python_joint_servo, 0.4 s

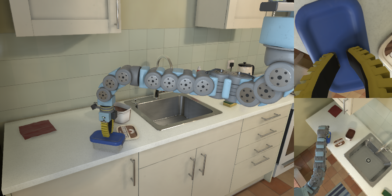R joints 65 30 -18 0 1 -31 5, 659 -443 78, 1 0 -100, -56 -83 -1, 16. Torso joints 296. Base. Camera 807 535 658, -31 -88 -37, -94 33 1
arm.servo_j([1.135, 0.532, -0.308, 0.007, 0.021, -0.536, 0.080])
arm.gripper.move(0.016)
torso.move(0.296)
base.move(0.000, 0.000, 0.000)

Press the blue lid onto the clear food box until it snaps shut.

arm.servo_j([1.133, 0.530, -0.307, 0.005, 0.018, -0.533, 0.079])
arm.gripper.move(0.014)
